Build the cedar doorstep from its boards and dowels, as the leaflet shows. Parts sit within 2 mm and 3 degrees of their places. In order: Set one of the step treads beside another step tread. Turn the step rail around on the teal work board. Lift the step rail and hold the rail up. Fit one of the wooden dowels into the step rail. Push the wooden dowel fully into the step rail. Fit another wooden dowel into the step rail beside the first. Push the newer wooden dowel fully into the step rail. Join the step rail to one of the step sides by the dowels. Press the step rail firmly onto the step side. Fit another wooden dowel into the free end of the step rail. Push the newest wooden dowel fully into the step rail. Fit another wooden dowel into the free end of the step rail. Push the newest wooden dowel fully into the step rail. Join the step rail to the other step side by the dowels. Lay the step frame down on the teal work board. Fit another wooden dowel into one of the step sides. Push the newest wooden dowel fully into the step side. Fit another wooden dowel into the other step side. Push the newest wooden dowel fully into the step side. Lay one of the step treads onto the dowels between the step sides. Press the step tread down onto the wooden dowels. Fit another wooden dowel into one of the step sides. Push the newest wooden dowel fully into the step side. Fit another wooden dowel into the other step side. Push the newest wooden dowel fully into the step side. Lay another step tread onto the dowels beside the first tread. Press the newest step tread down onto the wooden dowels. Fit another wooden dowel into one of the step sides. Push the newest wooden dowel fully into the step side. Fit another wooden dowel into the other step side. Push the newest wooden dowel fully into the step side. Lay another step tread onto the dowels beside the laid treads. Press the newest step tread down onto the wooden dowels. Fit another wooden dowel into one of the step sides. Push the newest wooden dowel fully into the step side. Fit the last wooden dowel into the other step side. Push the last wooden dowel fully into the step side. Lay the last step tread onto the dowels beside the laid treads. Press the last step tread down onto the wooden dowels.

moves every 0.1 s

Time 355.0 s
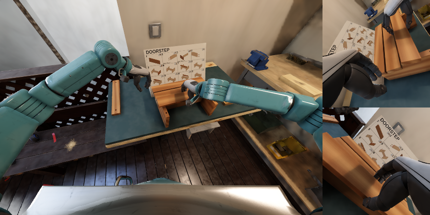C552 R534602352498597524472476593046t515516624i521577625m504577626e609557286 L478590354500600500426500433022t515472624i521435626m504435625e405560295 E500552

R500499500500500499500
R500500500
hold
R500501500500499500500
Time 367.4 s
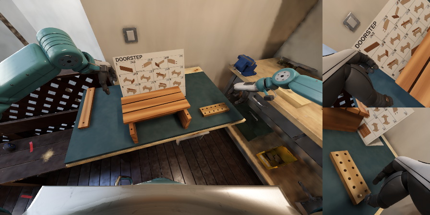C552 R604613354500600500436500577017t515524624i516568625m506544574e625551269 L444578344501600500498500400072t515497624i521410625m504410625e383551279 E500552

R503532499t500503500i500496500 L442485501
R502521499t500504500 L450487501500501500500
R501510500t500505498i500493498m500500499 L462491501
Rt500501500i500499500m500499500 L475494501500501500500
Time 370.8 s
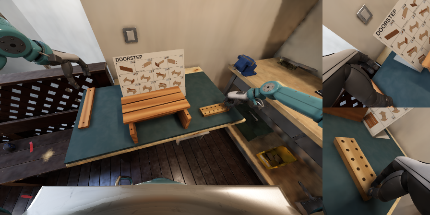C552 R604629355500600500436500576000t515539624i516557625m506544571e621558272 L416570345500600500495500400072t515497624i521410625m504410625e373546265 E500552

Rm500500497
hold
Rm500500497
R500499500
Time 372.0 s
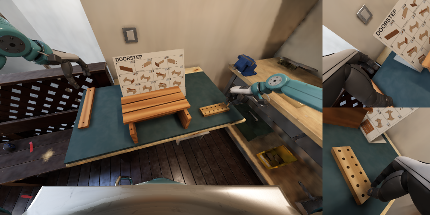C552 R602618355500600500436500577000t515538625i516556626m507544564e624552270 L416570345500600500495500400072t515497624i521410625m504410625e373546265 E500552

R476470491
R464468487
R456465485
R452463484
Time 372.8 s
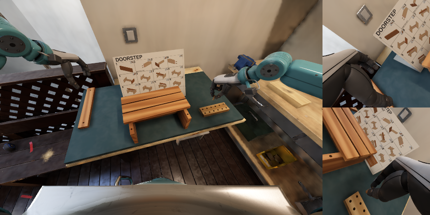C552 R563592341501600500436500576000t515538625i516556626m507544564e627542268 L416570345500600500495500400072t515497624i521410625m504410625e373546265 E500552

R439497479
R439502479
R439504479
R439504479
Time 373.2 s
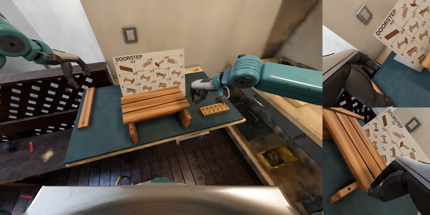C552 R537593332501600500435500576000t515538625i516556626m507544564e619542279 L416570345500600500495500400072t515497624i521410625m504410625e373546265 E500552

R439504479
R439503479
R439503479e454505534
R439503479e448504532
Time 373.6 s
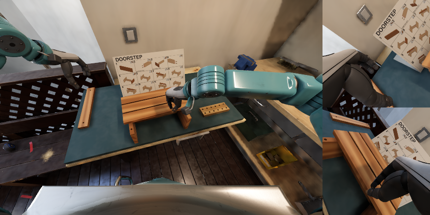C552 R510594323501600500436501576000t515538625i516556626m507544564e602546294 L416570345500600500495500400072t515497624i521410625m504410625e373546265 E500552

R439503479e444506528
R439504479e441508523
R440504479e439507517
R443504480e440506511
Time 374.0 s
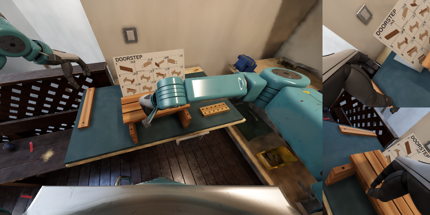C552 R484596314501600500436501577000t515538625i516556626m507544564e576549305 L416570345500600500495500400072t515497624i521410625m504410625e373546265 E500552

R452504483e450504506
R462506486
R475510491
R486513495
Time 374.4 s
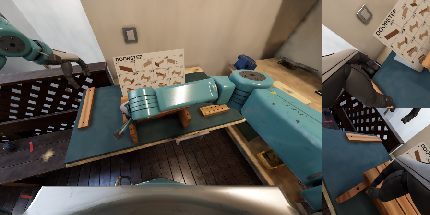C552 R470599309501600500436501577000t515538625i516556626m507544564e559551306 L416570345500600500495500400072t515497624i521410625m504410625e373546265 E500552

R495509498
L500500500
hold
hold
R497500497
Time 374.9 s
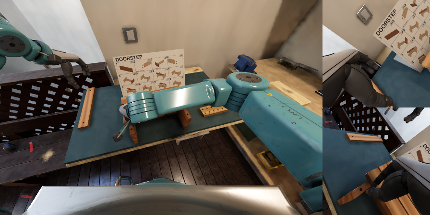C552 R469601309500600500436500577000t515538625i516556626m507544564e557552306 L416570345500600500495500400072t515497624i521410625m504410625e373546265 E500552

R494501495
R493502494
R495502495
R497503498
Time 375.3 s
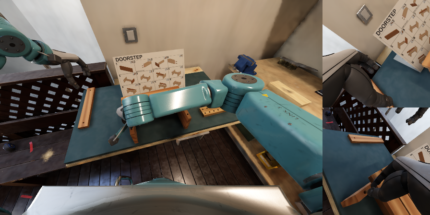C552 R467601307500600500436500576000t515538625i516556626m507544564e554553305 L416570345500600500495500400072t515497624i521410625m504410625e373546265 E500552

R499504500
R500504501
R500504501
hold
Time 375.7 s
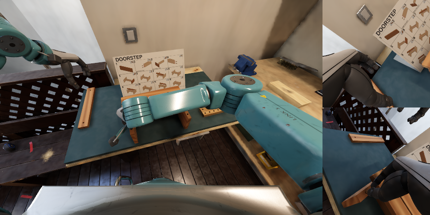C552 R466603307500600500436500576000t515538625i516556626m507544564e554554305 L416570345500600500495500400072t515497624i521410625m504410625e373546265 E500552

Rt502508498m500501499
R500500501
hold
hold
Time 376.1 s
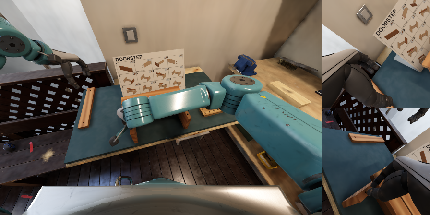C552 R466603307500600500436500576000t516538625i516557626m507545564e554554305 L416570345500600500495500400072t515497624i521410625m504410625e373546265 E500552

hold
R500500499
R501501499
hold
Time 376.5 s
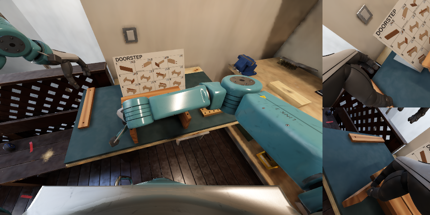C552 R467603307500600500436500576000t516538625i516556626m507545563e554554305 L416570345500600500495500400072t515497624i521410625m504410625e373546265 E500552

R501502499t501506498i501494498
Rt500502499i500498499
Rt500499500i500501500
R500501500t500499500i500502500
Rt500498500i500502500
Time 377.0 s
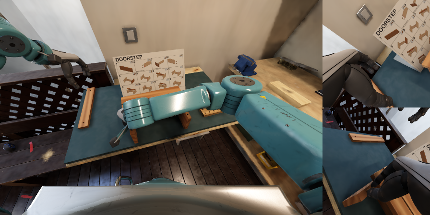C552 R467604307500600500436500576000t516537625i516558626m507545563e554555305 L416570345500600500495500400072t515497624i521410625m504410625e373546265 E500552

Rt500498500i500503500
Rt500494500i499505500m500500502
Rm500499505
Ri499502500m500500505
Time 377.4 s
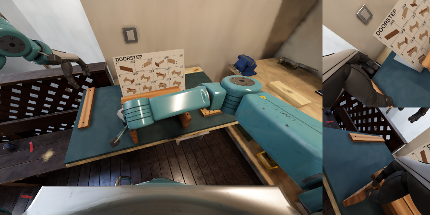C552 R467604307500600500436500576007t516531625i515563626m507544567e554555305 L416570345500600500495500400072t515497624i521410625m504410625e373546265 E500552

Rt500499500m500499507
Rt499500500
Rm500499504
Rm499500502
R500499500m499500502
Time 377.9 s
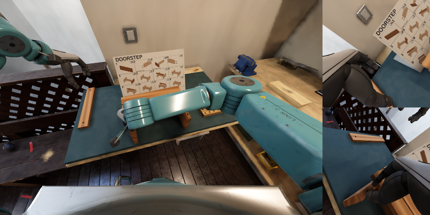C552 R467604307500600500436500576007t515531625i515563626m507543573e554555305 L416570345500600500495500400072t515497624i521410625m504410625e373546265 E500552

R500498500
R500493500m500500501
R501488499
R505491494
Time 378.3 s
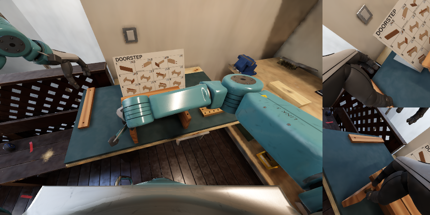C552 R467602307500600500436500576007t515531625i515563626m506543574e554553305 L416570345500600500495500400072t515497624i521410625m504410625e373546265 E500552

R509497490
R508504492
R504509496
R501512498
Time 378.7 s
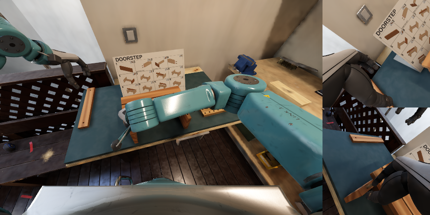C552 R469601304499600500436499576008t515531625i515564626m506543574e556554305 L416570345500600500495500400072t515497624i521410625m504410625e373546265 E500552

R501514499
R501517498e500505499
R501519498i500499500
R502521498
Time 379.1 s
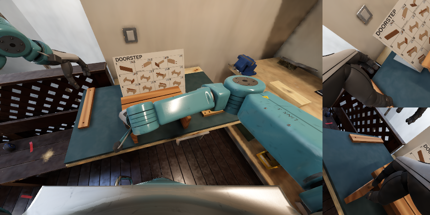C551 R469603304498600502436497577007t515531625i515562625m506543574e556555305 L416570345500600500495500400072t515497624i521410625m504410625e373546265 E500552

R502523497
R502525497
R503526496
R503525495i499503502
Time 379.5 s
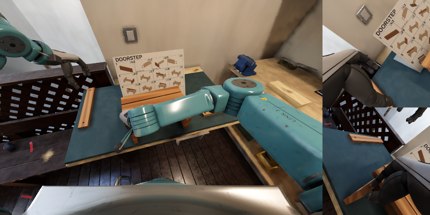C551 R468605305497600503436496577006t515531625i516559624m506543574e557557305 L416570345500600500495500400072t515497624i521410625m504410625e373546266 E500552

R503524495i499504502
hold
Ri499506503
hold
Ri499507503
R503522495i499508503
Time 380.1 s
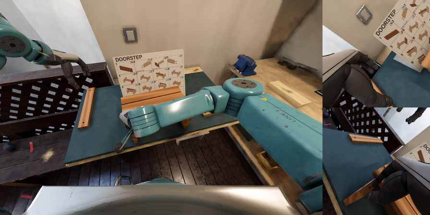C551 R468605305496600503436495577006t515531625i516559625m506543574e557557305 L416570345500600500495500400072t515497624i521410625m504410625e373546266 E500552

R503514495
R503503496i499509502
R505491499
R508480503
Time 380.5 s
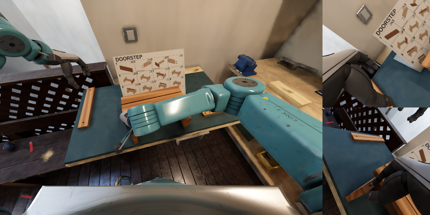C552 R470603303499600500436499577010t515531625i515567627m506543574e557555305 L416570345500600500495500400072t515497624i521410625m504410625e373546265 E500552

R519478508i500498499e519481504
R531484513i500495499e533485502
R544490520t500500499e548491497
R553494524e558492492
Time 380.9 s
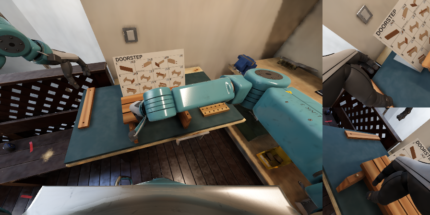C552 R483596309500600500436500577008t515531625i515564626m506543574e571550306 L416570345500600500495500400072t515497624i521410625m504410625e373546265 E500552

R557497525
R558499525
R559500525
R559500526
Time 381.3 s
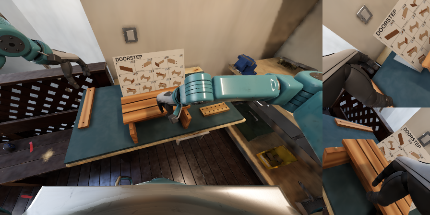C552 R508595320500600500435500576008t515531624i515563626m506543574e597547297 L416570345500600500495500400072t515497624i521410625m504410625e373546265 E500552

R558501526e547491469
R558501526e541490468
R559500525e536492467
R559500525e529495469
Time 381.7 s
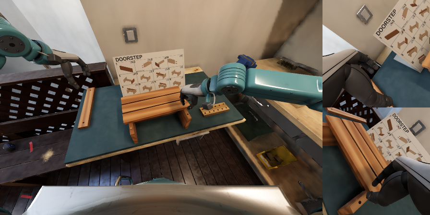C552 R533595331500600500436500576008t515531624i515563626m506543574e616544283 L416570345500600500495500400072t515497624i521410625m504410625e373546265 E500552

R558500526e524494472
R558501526
R558500526
R559500525
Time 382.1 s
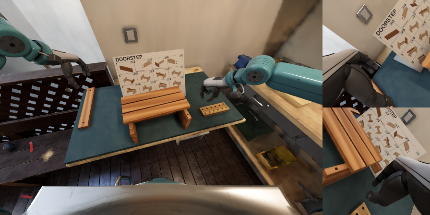C552 R558595342500600499436500577008t515531624i515563626m506543574e624542272 L416570345500600500495500400072t515497624i521410625m504410625e373546265 E500552

R559501525
R558503525
R554511524
R549521522
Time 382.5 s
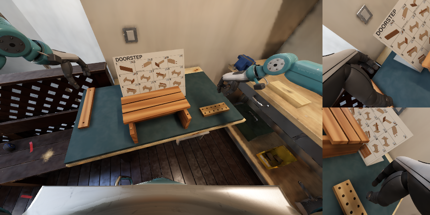C552 R583597352499600499436500577008t515531624i515563626m506543574e626543269 L416570345500600500495500400072t515497624i521410625m504410625e373546265 E500552

R541535518e494511508
R534546515
R527549512
R521545509
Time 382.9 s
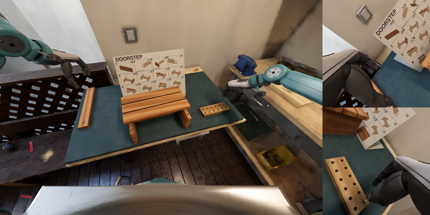C552 R598614359500600499436500576008t515531624i515563626m506543574e622550274 L416570345500600500495500400072t515497624i521410625m504410625e373546265 E500552

R515534506
R510523504
R505511503
hold
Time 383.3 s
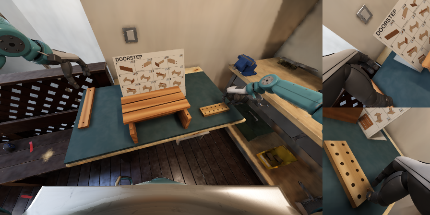C552 R603625361500600499435500576008t515531624i515563626m506543574e618556277 L416570345500600500495500400072t515497624i521410625m504410625e373546265 E500552

hold
hold
R499503502501501500500
R497507504
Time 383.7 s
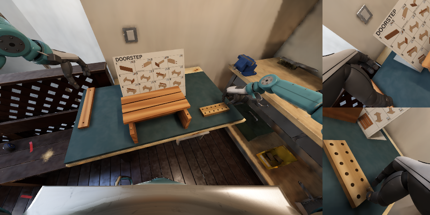C552 R603625361500600500436500577008t515531624i515563626m506543574e618556277 L416570345500600500495500400072t515497624i521410625m504410625e373546265 E500552

R497509503
R499509501
R500506500
hold
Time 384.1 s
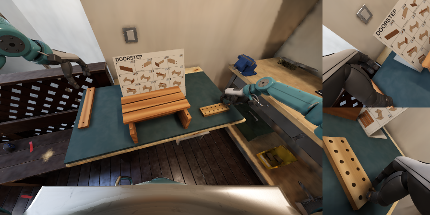C552 R602629362500600500436500577008t515531624i515563626m506543574e616558278 L416570345500600500495500400072t515497624i521410625m504410625e373546265 E500552

hold
Rt500501501i501496500
Rt500503501i501493500
Rt500504500
Rt500506500i501493500
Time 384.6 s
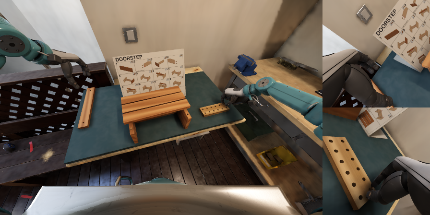C552 R602629362500600501436500577004t515532625i516558626m506543574e616558278 L416570345500600500495500400072t515497624i521410625m504410625e373546265 E500552

Rt500506499i501493499
Rt500505500i500495500
Rt500503499i500495498
Rt501507498i502491497m500500497
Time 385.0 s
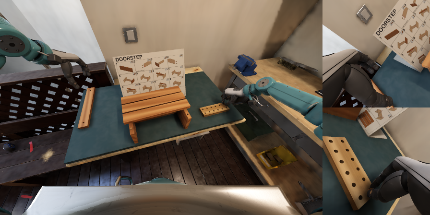C552 R602629362500600501436500577000t515536625i516555626m506543574e617558278 L416570345500600500495500400072t515497624i521410625m504410625e373546265 E500552

Rt501508497i502491497
Ri501494498m500500497
Ri500496498m500500497
Rm500500497
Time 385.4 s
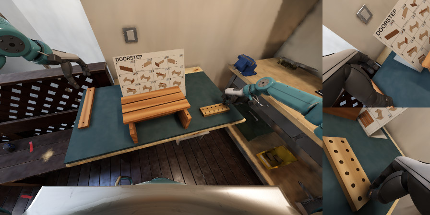C552 R602629362500600501436500577000t515534625i517551625m506543571e616558278 L416570345500600500495500400072t515497624i521410625m504410625e373546265 E500552

hold
R500499500m500500497
R500496500
R500492501t502510497m500500497
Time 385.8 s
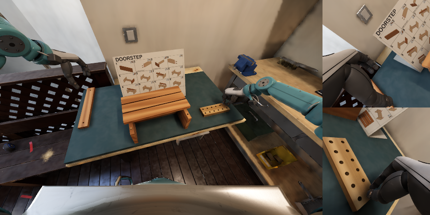C552 R602628362500600500436500577000t515533625i517551625m506544567e617558278 L416570345500600500495500400072t515497624i521410625m504410625e373546265 E500552

R500490500
R499489500i501497498m500501498
R499488500
R499484500
